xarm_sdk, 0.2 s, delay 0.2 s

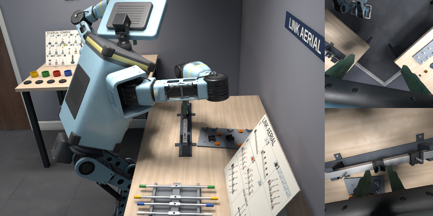R 364 -140 876, 0 0 -100, 49 87 0, 38. L 290 356 1136, 0 0 -100, 0 100 0, 110. Base. Camera -307 -1402 1628, 35 82 -46, 90 -43 -7
right.set_servo_cartesian([363.8, -139.6, 876.3, -179.9, -0.2, 150.3])
right.set_gripper_position(292)
left.set_servo_cartesian([289.8, 355.7, 1136.2, 180.0, 0.0, -180.0])
left.set_gripper_position(850)
base.move(0.0, 0.0, 0.0)

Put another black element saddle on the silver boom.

right.set_servo_cartesian([363.5, -138.9, 926.1, -179.8, -0.2, 150.4])
left.set_servo_cartesian([289.5, 355.8, 1136.2, 180.0, 0.0, -180.0])
base.move(0.0, -0.1, 0.0)
